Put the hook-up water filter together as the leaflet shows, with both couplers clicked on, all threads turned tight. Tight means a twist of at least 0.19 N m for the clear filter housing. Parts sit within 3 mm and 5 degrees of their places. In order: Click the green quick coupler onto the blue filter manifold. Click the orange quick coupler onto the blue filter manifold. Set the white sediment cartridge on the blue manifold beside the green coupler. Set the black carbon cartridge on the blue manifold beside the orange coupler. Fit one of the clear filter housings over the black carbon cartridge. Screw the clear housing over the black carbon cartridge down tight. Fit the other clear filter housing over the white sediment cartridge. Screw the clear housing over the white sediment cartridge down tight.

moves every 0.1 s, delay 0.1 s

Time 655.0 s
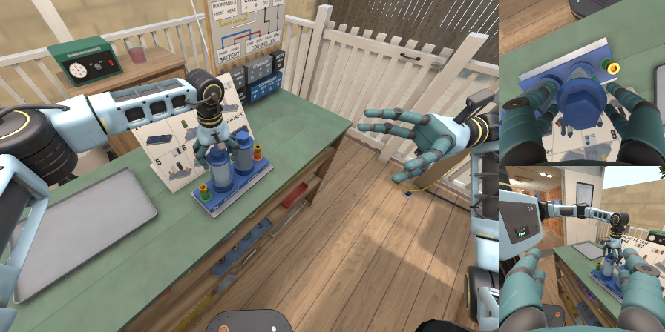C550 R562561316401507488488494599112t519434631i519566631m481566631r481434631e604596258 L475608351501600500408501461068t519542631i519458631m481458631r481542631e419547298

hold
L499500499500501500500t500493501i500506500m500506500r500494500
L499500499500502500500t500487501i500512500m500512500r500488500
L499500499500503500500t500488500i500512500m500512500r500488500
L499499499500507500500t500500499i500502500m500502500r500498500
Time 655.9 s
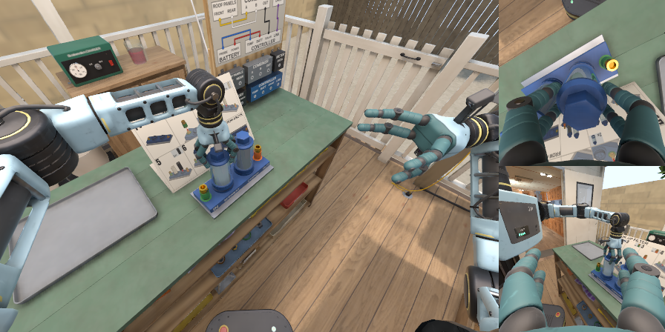C550 R562561316401507488488494599112t519434631i519566631m481566631r481434631e604596258 L475608351501600500403501478055t519536631i519464631m481463631r481536631e419548298

L499499499500571500500
L499499499500574500500
L499499499500576500500
L499499498501576499500
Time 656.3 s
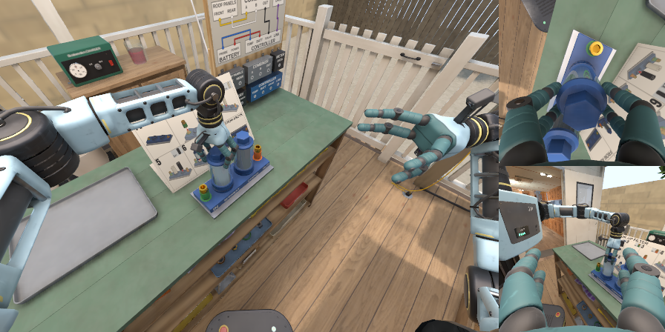C550 R562561316401507488488494599112t519434631i519566631m481566631r481434631e604596258 L475608351501600499412501547055t519535631i519464631m481464631r481536631e419548298

L499499498501577499500
L499500498501576499500
L499499498501577500500
L499499498501576500500
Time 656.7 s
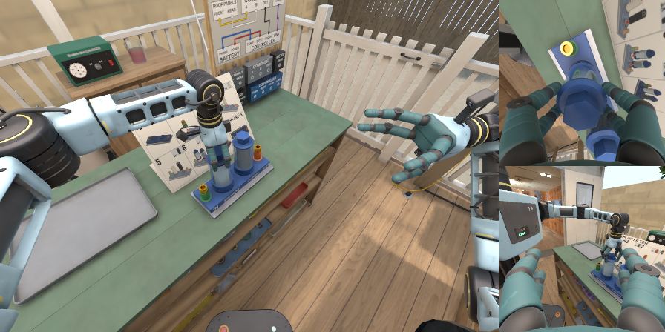C550 R562561316401507488488494599112t519434631i519566631m481566631r481434631e604596257 L475608351501600499485501599055t519535631i519464631m481464631r481536631e419549298

L500499498501577500500
L499500498501576499500
L499500498501576499500
L499500498501576499500
